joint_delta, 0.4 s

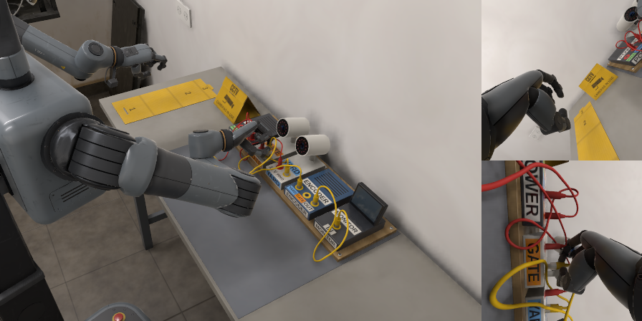R joints 49 34 -86 85 -25 -88 64, 640 -143 76, 48 -75 -45, 86 32 39, 0, tips 14 33 108, 25 54 110, 6 45 63, -14 43 56. L joints 42 103 -77 130 -28 -35 105, 544 282 196, 56 14 -82, -80 34 -49, 12, tips 18 -26 107, 26 -66 109, 6 -44 75, -13 -41 66. Torso joints 727. Base. Camera -179 -808 927, 54 53 -65, 70 -71 1

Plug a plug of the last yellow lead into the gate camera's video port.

R500498500497502500498500t506517492i499486490m500500500r500500500 L501499500499502501498500t500500500i500500500m500500501r500500500 B500500500
